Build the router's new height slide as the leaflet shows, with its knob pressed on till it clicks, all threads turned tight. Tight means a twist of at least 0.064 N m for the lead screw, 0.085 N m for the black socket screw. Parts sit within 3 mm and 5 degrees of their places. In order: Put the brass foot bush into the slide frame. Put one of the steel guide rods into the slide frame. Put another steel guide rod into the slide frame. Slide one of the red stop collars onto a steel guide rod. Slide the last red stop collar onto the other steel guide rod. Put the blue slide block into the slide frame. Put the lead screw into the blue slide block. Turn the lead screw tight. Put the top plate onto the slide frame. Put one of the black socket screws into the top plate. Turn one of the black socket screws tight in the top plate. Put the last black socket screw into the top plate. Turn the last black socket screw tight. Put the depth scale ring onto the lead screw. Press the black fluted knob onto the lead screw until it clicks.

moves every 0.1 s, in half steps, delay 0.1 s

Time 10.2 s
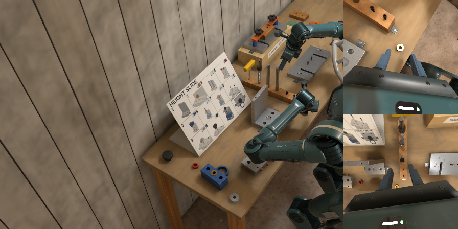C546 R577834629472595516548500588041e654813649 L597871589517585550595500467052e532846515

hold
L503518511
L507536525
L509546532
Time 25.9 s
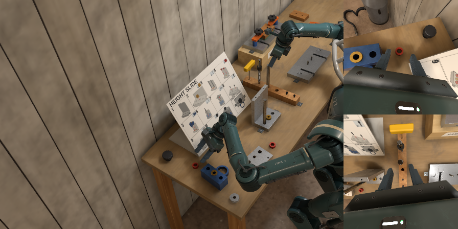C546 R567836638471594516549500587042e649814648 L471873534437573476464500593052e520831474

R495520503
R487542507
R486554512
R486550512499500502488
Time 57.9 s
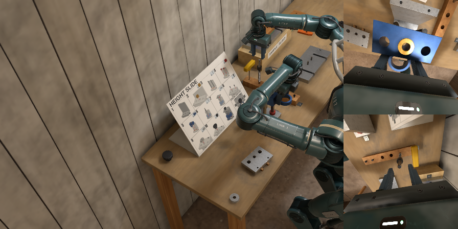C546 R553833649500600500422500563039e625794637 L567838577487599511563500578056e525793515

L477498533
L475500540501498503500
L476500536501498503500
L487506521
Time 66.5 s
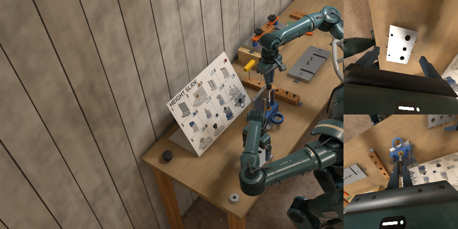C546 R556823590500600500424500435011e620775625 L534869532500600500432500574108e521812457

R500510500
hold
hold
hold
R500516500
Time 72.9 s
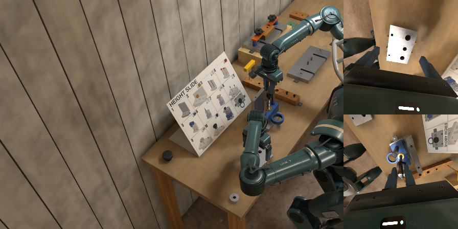C546 R556835590500600500430500572020e621776626 L534869532500600500432500574108e521812457

R498500499499388502500
R500500500498390499500
R500500500498390499500
R500502500500388500500e496518505
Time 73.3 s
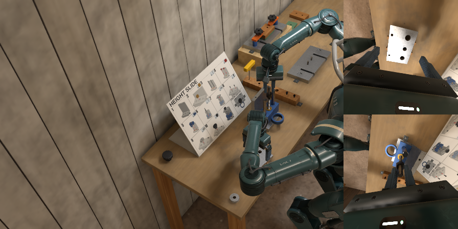C546 R556835590500600500400500500020e620780628 L534869532500600500432500574108e521812457

R500500500500388500500
R500500500500388500500
R500500500500390500500
R501500498500390500500e497514503
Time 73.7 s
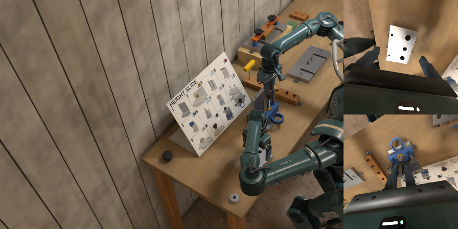C546 R556835590500600500423500436020e619785629 L534869531500600500432500574108e521812457

R501500498498388499500
R500500500498404499480
R499502502500480500500
R500500500502562501500
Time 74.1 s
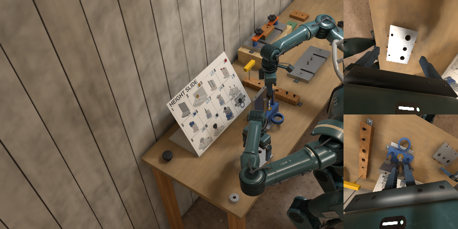C546 R556836590500600499499499400016e618788630 L534869531500600500432500574108e521812457

R501502498500606500500e504478495
R501502498500616500500
R501502498500616500500
R499502497500616500500
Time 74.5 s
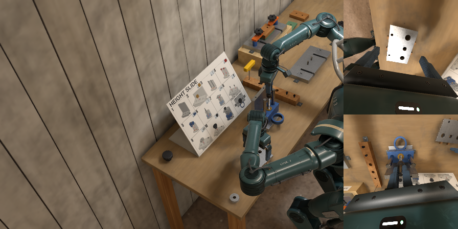C546 R556836590499600500443499418011e619785629 L534869532500600500432500574108e521812457

R498502499500616500500
R498502499500616500500e503476490
R500502500500618500500
R500502500500618500500
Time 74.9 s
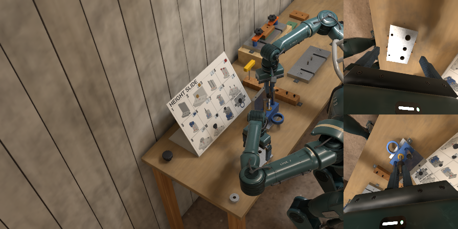C546 R556836590499600500401499487011e620781628 L534869532500600500432500574108e521812457

R500502500501616498500
R501502498501616498500e502474486
R501504498501618498500
R500504500503616499500
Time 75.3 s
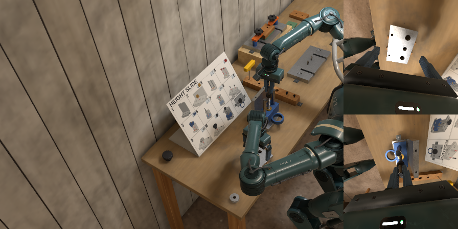C546 R556836590499600499418500557011e621776626 L534869532500600500432500574108e521812457

R500504500501616498500
R500504500501616498500e502470480
R500504500501616498500
R500504500501618498500
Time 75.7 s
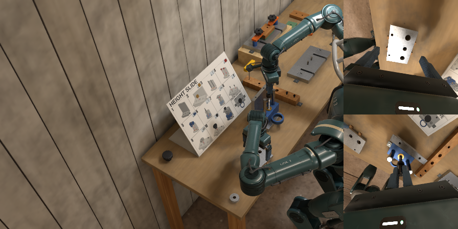C546 R556836590499600499497501600011e622771623 L534869532500600500432500574108e521812457

R500504500501616498500
R500504500501616498500
R500504500501616498500
R502504501501616498500e502468467
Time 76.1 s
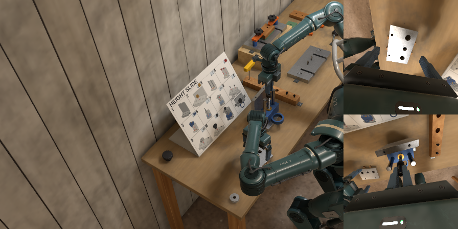C546 R555836590499600500565501576011e623765619 L534869531500600500432500574108e521812457

R501504503501618498500
R501504503503616499500
R501504503503616499500
R501504503503616499500
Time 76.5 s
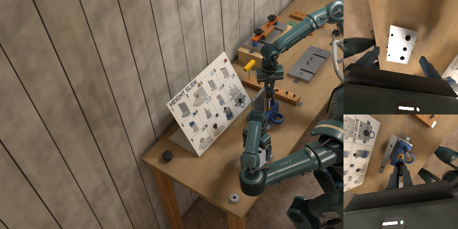C546 R555836589499600499600501493011e623759612 L534869531500600500432500574108e521812457

R501504503503616499500
R501504503501610498500
R501504503501572498500
hold
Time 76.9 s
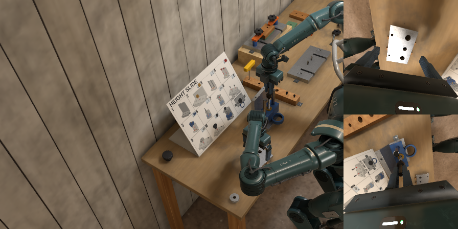C546 R555836589499600499563500422011e623753604 L534869531500600500432500574108e521812457

hold
hold
R500500500500500500500
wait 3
R501502503500452500510
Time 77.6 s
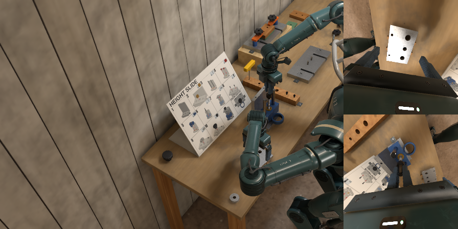C546 R555836589499600499552500415011e623753603 L534869531500600500432500574108e521812457

R501502503500406500508
R501502503500386500500
R500502500500384500500
R501500498500382500500
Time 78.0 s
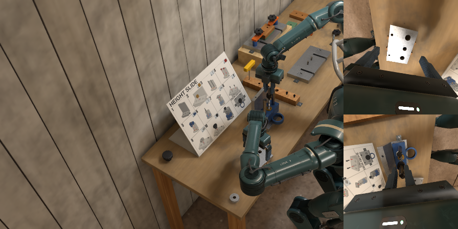C546 R555836590499600500588501452019e623756609 L534869532500600500432500574108e521812457

R501500498500384500500
R500500500498384499500
R500500500498384499500
R500500500500384500500e497526522
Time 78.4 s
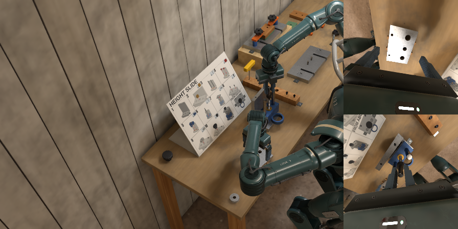C546 R556837590500600500594500534019e623763617 L534869531500600500432500574108e521812457

R501500498500384500500
R499500497500384500500
R498502499498384499500
R500502500498382499500e497526518
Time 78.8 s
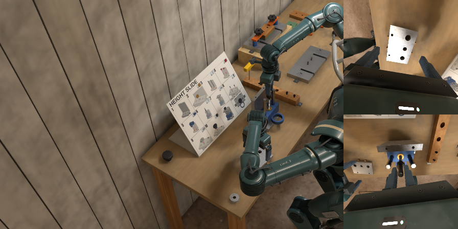C546 R556836590500600500539500592019e622769621 L534869531500600500432500574108e521812457

R500500500498384499500
R500498500499384502500
R500500500500384500500
R500500500500384500500
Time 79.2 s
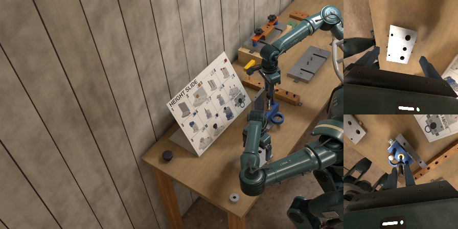C546 R555836590500600500458500591019e621774625 L534869531500600500432500574108e521812457

R500500500498384499500e497520510
R500500500498384499500
R501500498500384500500
R500502500500384500500
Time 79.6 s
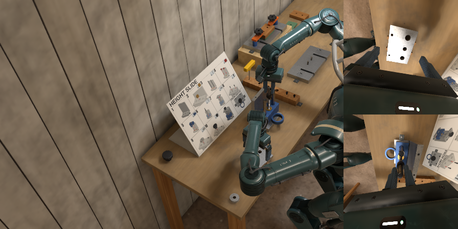C546 R556836590500600500404500529019e620779627 L534869531500600500432500574108e521812457

R500502500500384500500
R500500500498384499500e496516505
R501498498498384499500
R501500498500384500500
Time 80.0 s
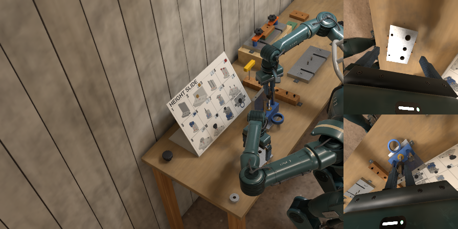C546 R556837590500600500414500449019e619784629 L534869532500600500432500574108e521812457

R498502499500384500500
R500500500500384500500
R500500500500398500481e497510501
R500500500500476500500
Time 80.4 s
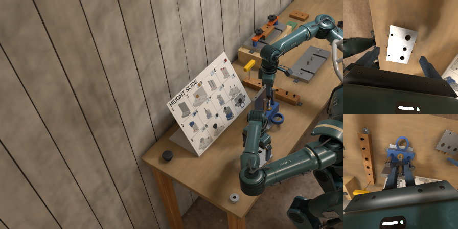C546 R555837590500600500469500405019e618788630 L534869532500600500432500574108e521812457

R500500500500560500500
R500500500500606500500
R501500498500616500500
R501500498500618500500e504478495
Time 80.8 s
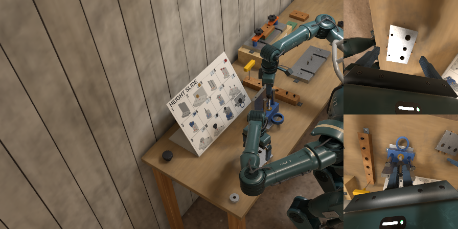C546 R556837590500600500460500408011e619787630 L534869532500600500432500574108e521812457

R500500500500616500500
R500502500500616500500
R498502499500618500500
R499502497501618498500e504474489
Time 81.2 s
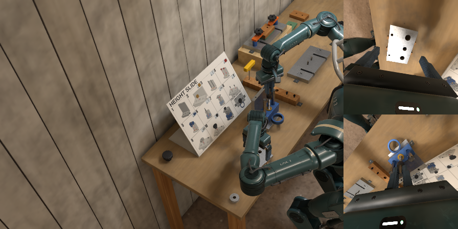C546 R556837590499600500405499468011e620783629 L534869532500600500432500574108e521812457

R499502497501616498500
R501502498502616501500
R500502500500618500500
R500502500500616500500
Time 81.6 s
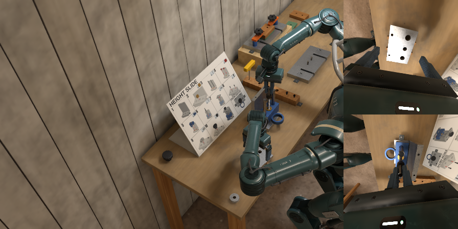C546 R556837590499600500413499549011e620778627 L534869531500600500432500574108e521812457

R500502500501616498500e503472484
R500502500501616498500
R500502500501618498500
R500502500503618499500
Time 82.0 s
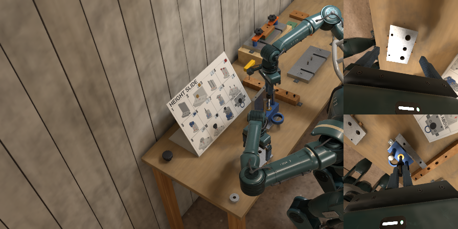C546 R556837590499600499478500598011e621773625 L534869531500600500432500574108e521812457

R500502500503616499500
R500502500501616498500e503468478
R500502500501616498500
R500502500501618498500
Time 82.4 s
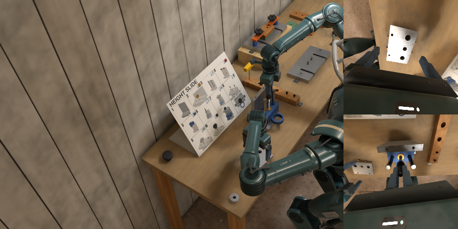C546 R555837590499600499558501582011e622768621 L534869532500600500432500574108e521812457

R502502501503618499500
R501502503503616499500
R501502503501616498500
R501502503501616498500e502470461
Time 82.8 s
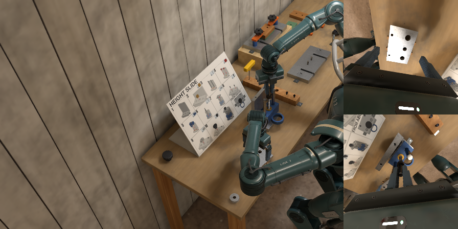C546 R555837589499600500598501522011e623762616 L534869531500600500432500574108e521812457

R501502503503616499500
R501502503503616499500
R501502503503608499500
R501502503503570499500
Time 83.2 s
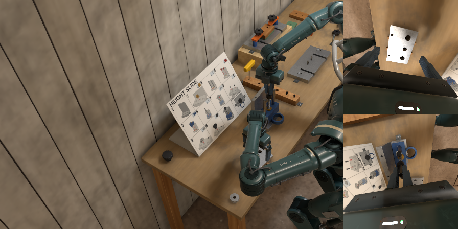C546 R555837589499600499575500434011e623756607 L534869531500600500432500574108e521812457

R501502503503528499500
hold
hold
R500500500500500500500
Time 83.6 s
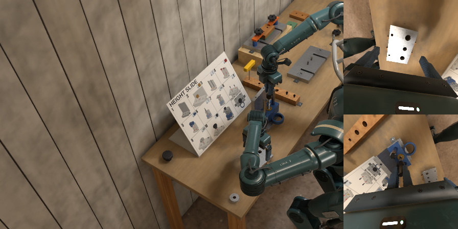C546 R555837589499600500551500414011e623753604 L534869531500600500432500574108e521812457

hold
hold
hold
R501502503500450500510
R501502503500404500508
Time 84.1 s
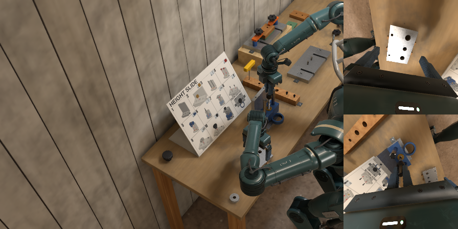C546 R555837589499600500551500414011e623753604 L534869531500600500432500574108e521812457

R501502503498384499500
R500500500498384499500
R499500497500384500500
R499500497500384500500
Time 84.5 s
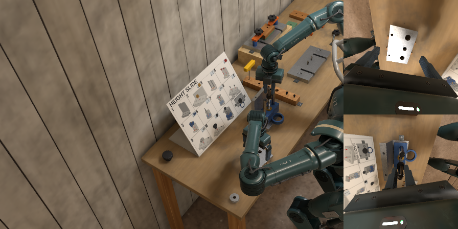C546 R556838590500600499596500471019e623759612 L534869532500600500432500574108e521812457

R500500500500384500500
R500500500500384500500e499526525
R500500500498384499500
R501500498498382499500
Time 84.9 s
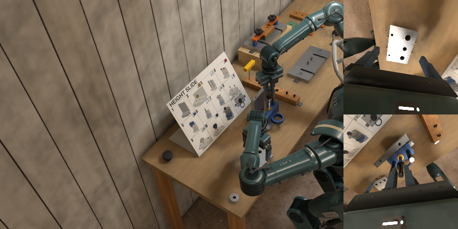C546 R555838590500600500591500542019e622765618 L534869531500600500432500574108e521812457

R500500500497384501500
R500500500499384502500e497524518
R500500500500384500500
R499500497500384500500
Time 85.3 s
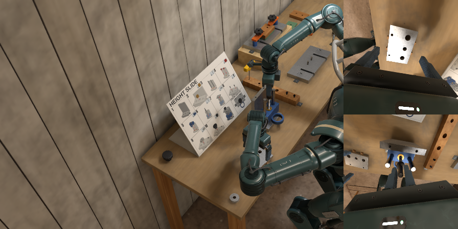C546 R556838590499600500519500598019e622771623 L534869532500600500432500574108e521812457

R499500497498384499500
R500500500500384500500e496522511
R500500500500384500500
R500500500500384500500
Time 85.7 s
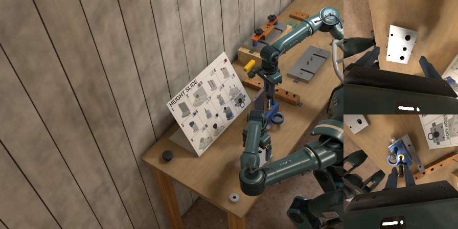C546 R555838590500600500449500586019e620777626 L534869532500600500432500574108e521812457

R500500500498382499500
R500500500498382499500e498520508
R500500500498384499500
R500500500500384500500
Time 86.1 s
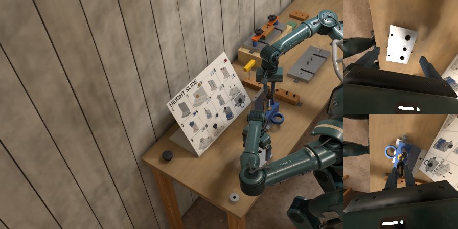C546 R556838590500600500400500509019e620782628 L534869532500600500432500574108e521812457

R500500500500384500500
R501500498500384500500
R501500498500384500500e497514503
R500500500498384499500
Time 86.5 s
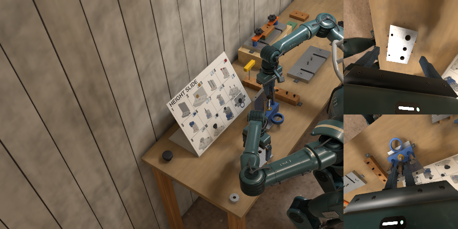C546 R556838590500600500419500441019e619786630 L534869532500600500432500574108e521812457

R500500500498384499500
R500502500500398500481
R500502500500474500500
R500500500500562500500e501484496
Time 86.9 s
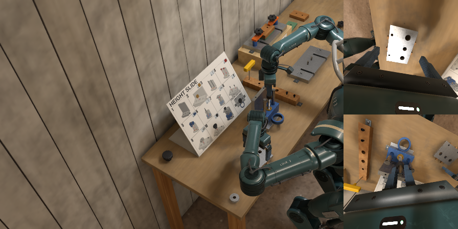C546 R556838590500600500489500401019e618790630 L534869532500600500432500574108e521812457

R498500499500608500500
R499500497502616501500
R501500498502616501500
R500500500500616500500
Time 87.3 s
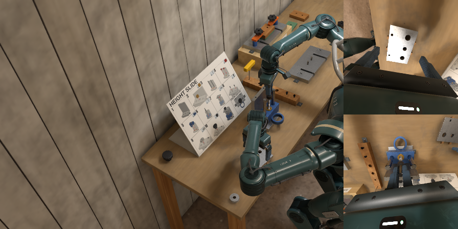C546 R556838590500600500442500419011e619787630 L534869532500600500432500574108e521812457

R500500500500618500500e506476494
R500500500500618500500
R501500498502618501500
R500500500503616499500
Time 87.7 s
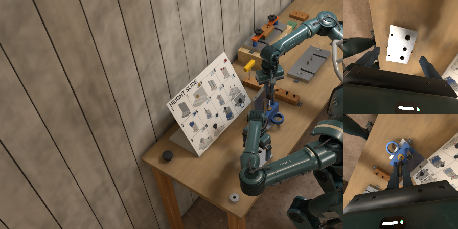C546 R556838590499600499402499478011e620783629 L534869532500600500432500574108e521812457

R500502500501616498500
R500502500501618498500e504474489
R500502500501616498500
R501502498503616499500
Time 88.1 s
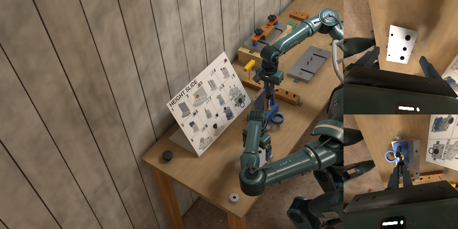C546 R555838590499600499419500558011e621778627 L534869532500600500432500574108e521812457

R500502500501618498500
R500502500501616498500
R500502500501616498500e502470480
R500502500501616498500
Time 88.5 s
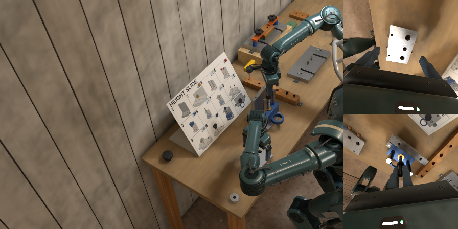C546 R555838590499600499499501600011e621774625 L534869532500600500432500574108e521812457

R500502500501618498500
R500502500501618498500
R500502500501616498500
R502502501501616498500e503468471
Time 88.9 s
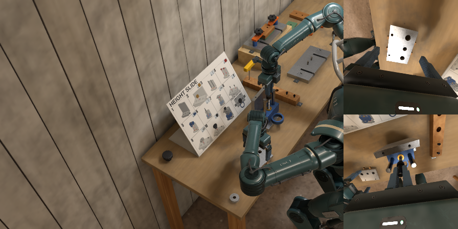C546 R555838590499600500574501568011e622767620 L534869531500600500432500574108e521812457

R502502501500616500500
R502502501503616499500
R501502503501618498500
R501502503501618498500
